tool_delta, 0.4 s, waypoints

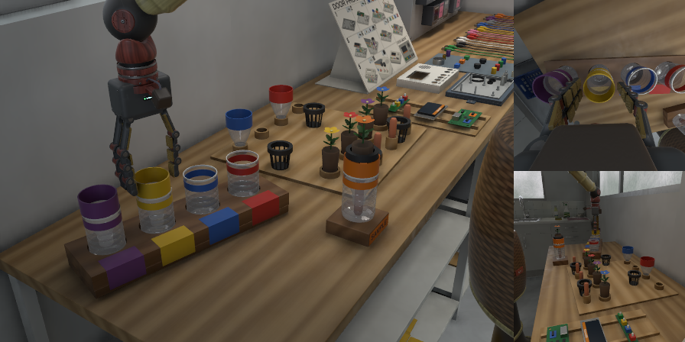R -199 462 867, 0 100 0, 79 0 62, 76. Base. Camera 614, -1 47 88, 100 3 0

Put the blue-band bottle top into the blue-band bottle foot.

R515526468500500497506 B500500500
